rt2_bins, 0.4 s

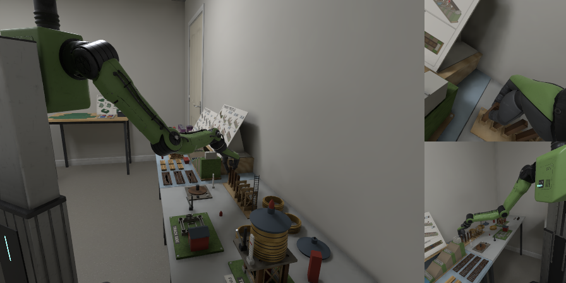R 568 -464 81, 8 2 -100, 61 -79 4, 0, tips 15 36 124, 16 59 125, 7 45 63, -10 42 56. Base. Camera -491 -787 524, 90 36 -26, 38 -92 3

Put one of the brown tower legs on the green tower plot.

0 128 129 144 126 129 128 255 128 128 128 128 128 128 128 128 128 128 128 128 128 128 128
